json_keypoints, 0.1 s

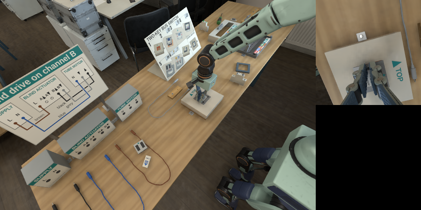R 499 -37 72, 0 0 -100, 100 0 0, 8. Base. Camera 284 413 743, 45 -34 -83, -72 -68 -12
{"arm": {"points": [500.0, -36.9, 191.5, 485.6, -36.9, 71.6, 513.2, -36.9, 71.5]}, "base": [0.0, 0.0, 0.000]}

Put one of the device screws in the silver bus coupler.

{"arm": {"points": [499.1, -36.5, 188.9, 488.7, -36.5, 69.0, 508.7, -36.5, 68.9]}, "base": [0.2, 0.2, 0.000]}
